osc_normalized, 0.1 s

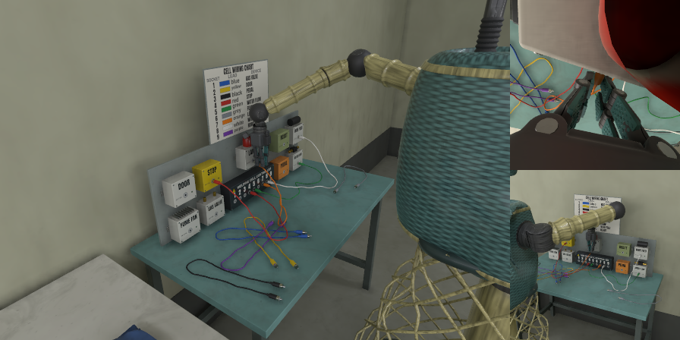R 831 -142 206, -2 0 -100, 4 -100 0, 14. Base. Camera -26 971 775, 58 -71 -40, -79 -61 -3

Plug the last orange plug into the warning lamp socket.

[0.003, 0.002, 0.008, 0.003, -0.010, 0.002, 1.00, 0.000, 0.000, 0.000]
